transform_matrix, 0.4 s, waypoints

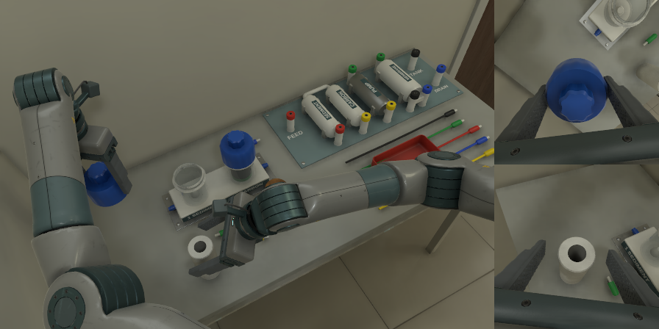R 557 367 119, 32 60 -73, 88 -48 0, 96. L 727 502 229, 0 0 -100, -57 -82 0, 84. Base. Camera 167 351 893, 57 -16 -80, -39 -92 -9
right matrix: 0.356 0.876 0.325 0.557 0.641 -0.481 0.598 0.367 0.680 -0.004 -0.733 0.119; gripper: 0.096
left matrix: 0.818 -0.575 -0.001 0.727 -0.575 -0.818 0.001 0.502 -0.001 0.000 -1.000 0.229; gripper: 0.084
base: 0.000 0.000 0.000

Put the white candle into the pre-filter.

right matrix: 0.355 0.877 0.325 0.558 0.639 -0.481 0.600 0.370 0.682 -0.005 -0.731 0.116; gripper: 0.056
left matrix: 0.818 -0.575 -0.001 0.727 -0.575 -0.818 0.001 0.502 -0.002 0.000 -1.000 0.229; gripper: 0.074
